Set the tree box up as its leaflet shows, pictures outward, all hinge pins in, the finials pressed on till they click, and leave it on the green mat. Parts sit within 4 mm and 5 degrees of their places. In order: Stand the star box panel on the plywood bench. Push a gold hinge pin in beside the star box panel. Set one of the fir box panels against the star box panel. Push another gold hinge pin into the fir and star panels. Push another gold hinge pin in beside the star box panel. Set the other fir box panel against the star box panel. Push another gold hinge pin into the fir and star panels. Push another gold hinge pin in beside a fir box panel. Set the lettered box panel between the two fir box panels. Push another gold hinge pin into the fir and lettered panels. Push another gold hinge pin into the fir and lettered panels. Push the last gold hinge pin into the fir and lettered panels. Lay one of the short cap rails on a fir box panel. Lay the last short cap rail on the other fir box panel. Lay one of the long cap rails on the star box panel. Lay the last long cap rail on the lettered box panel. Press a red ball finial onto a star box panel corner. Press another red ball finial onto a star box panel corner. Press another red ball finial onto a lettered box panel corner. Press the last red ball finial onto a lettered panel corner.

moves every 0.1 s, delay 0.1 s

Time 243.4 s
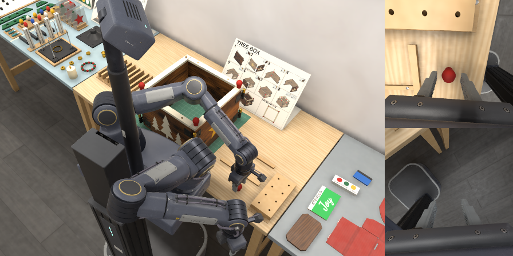C550 R525790361500600500540500408049e450708360 L545823437500600500430500429047e497735492

hold
hold
L500499500500500500460
L500500500500500500460
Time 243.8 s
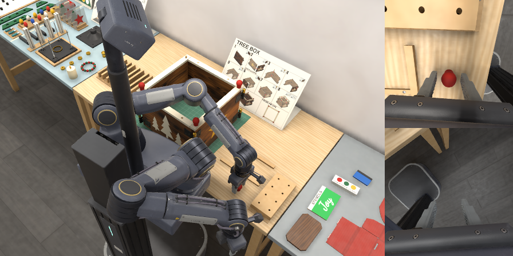C550 R525790361500600500540500408049e450708360 L545826437500600500430500429047e497737492

L499500500500500500460
hold
L499499501499500500460
hold
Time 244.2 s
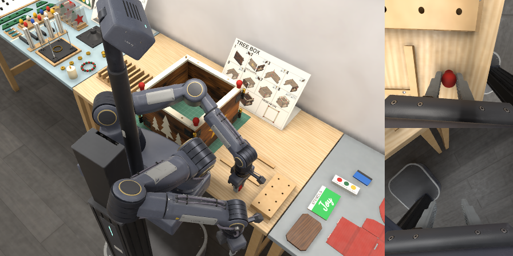C550 R525790361500600500540500408049e450708360 L545826437500600500430500429027e497737491

hold
hold
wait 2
L500486500e499495502
L499473502e498488505
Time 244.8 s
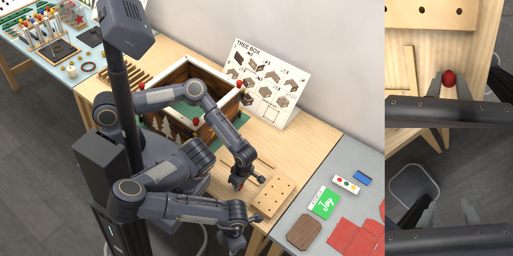C550 R525790361500600500540500408049e450708360 L545826437500600500430499429026e497737492

L499463509e495480511
L497461518e492476517
L496459534e487475529
L494462545e483477536
